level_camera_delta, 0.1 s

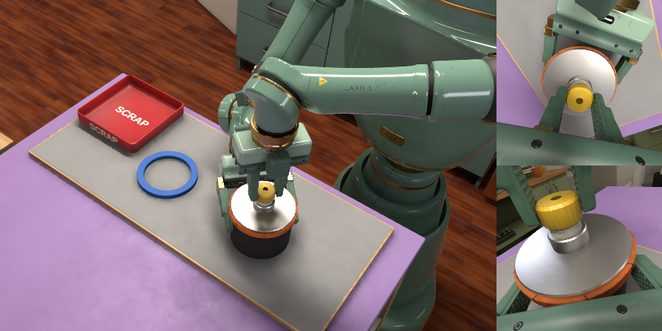R 71 792 618, 19 32 -93, -98 0 -20, 104. L 71 712 617, 0 100 0, 96 0 28, 33. Base. Camera 847, 4 73 68, 100 -6 0

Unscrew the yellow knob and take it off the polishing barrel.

R500501500500500500490 L499500502500504500515 B500500500
